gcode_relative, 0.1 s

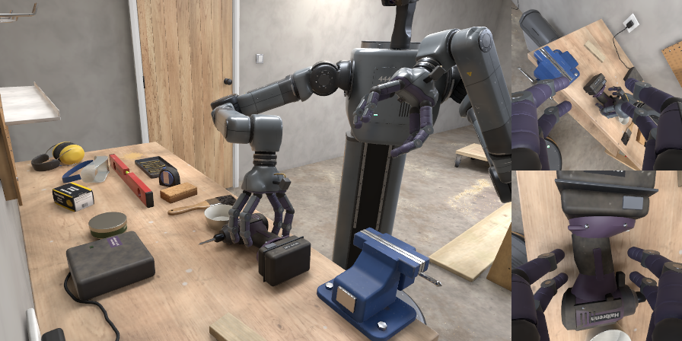R 559 -360 44, 30 4 -95, 70 -69 19, 98, tips 22 -59 175, 22 58 176, -22 66 175, -22 -60 175. L 540 -104 321, 57 -50 -66, -9 -83 55, 86, tips 22 53 176, 22 -52 176, -22 -52 176, -22 52 176. Camera 1330 -251 518, -92 -15 -36, -17 98 2

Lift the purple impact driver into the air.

T1 G91 G1 X0.0 Y0.0 Z0.0 A0.0 B0.0 C0.0 S98.8
T2 G91 G1 X0.0 Y0.0 Z0.0 A0.0 B0.0 C0.0 S86.4
